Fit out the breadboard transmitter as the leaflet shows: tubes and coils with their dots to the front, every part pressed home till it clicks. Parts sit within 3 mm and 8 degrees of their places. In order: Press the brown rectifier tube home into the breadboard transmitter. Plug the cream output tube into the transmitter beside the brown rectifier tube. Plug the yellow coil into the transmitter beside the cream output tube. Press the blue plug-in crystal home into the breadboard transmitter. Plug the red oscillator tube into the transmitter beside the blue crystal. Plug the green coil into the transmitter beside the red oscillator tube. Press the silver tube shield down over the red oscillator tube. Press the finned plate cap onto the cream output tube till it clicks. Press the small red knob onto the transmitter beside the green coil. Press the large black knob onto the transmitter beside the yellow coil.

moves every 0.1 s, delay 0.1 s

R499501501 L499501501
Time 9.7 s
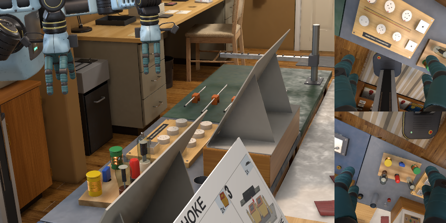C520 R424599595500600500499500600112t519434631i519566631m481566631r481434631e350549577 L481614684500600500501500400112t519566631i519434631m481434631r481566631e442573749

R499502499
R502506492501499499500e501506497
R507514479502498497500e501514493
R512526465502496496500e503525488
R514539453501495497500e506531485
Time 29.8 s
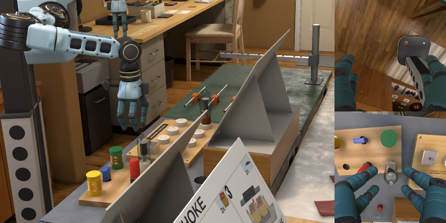C520 R468644628500600500539500592037t519473631i519526631m481526631r481474631e392571609 L444614823500600500504500400112t519566631i519434631m481434631r481566631e380575863

R514519494500524500500t500501500i500500501m500500501r500501500
R511525495500522500500
R506532497500518500500
R502536498500515499500i500501500r500498500
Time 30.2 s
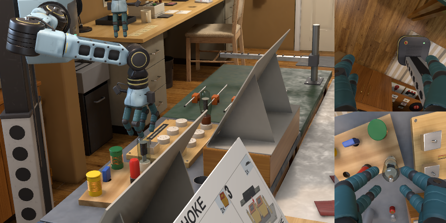C520 R472650626500600500561500579035t519474631i519526631m481525631r481475631e398575609 L444614823500600500504500400112t519566631i519434631m481434631r481566631e380575863

R499533498500511499500
R498527499500508499500
R498517499
R498510499
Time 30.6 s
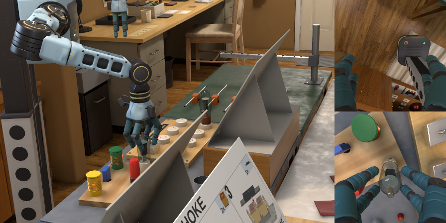C520 R473659626500600500569500572035t519474631i519526631m481526632r481474631e400577609 L444614823500600500504500400112t519566631i519434631m481434631r481566631e380575863

R499505499500501500500
hold
hold
hold
Rt500512500i500488500m500487499r500511500
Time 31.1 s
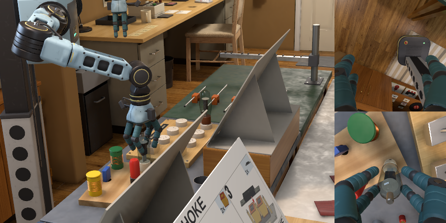C520 R473660626500600500570500572035t519474631i519526631m481526632r481474631e400577609 L444614823500600500504500400112t519566631i519434631m481434631r481566631e380575863

R498501499
Rt500511500i500488500r500511500
Ri500494500m500495500r500505500
Rt500503499i500496499m500497499
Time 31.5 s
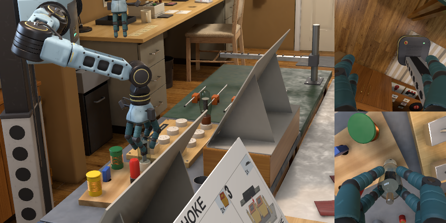C520 R473660626500600500570500572017t519484632i519517632m481516632r481483631e400577609 L444614823500600500504500400112t519566631i519434631m481434631r481566631e380575863

Rt500508497i500489496m500489496r500509497
Rt500512495i500481492m500482492r500516493
Rt500514494i500479490m500480490r500519491
R499497499m500481491r500518492
R499489499i500481491r500517493
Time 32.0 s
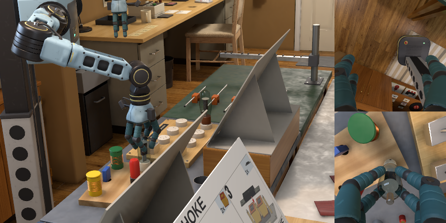C520 R473660626500600500570500572013t519485631i519515631m481514630r481485630e400577609 L444614823500600500504500400112t519566631i519434631m481434631r481566631e380575863

R501477501t499508497i500487495m500488496r500511496
R504465505500499500500m500488495
R512461516500497500500
R522463531500494500500t499510497i500485494m500485494r500513495
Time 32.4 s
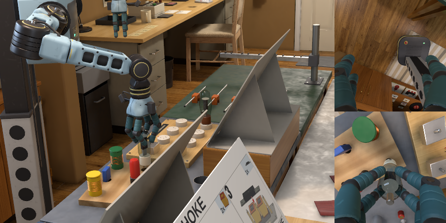C520 R474652628500600500569500572014t519485631i519515631m481515631r481484631e399576609 L444614823500600500504500400112t519566631i519434631m481434631r481566631e380575863

R532473544500492500500t499511496i500483493m500483493r500515494
R539483553501490500500t500512495i500481492m500481492r500517493e565531512
R543492557501489500500
R544497559500489500500m500482492
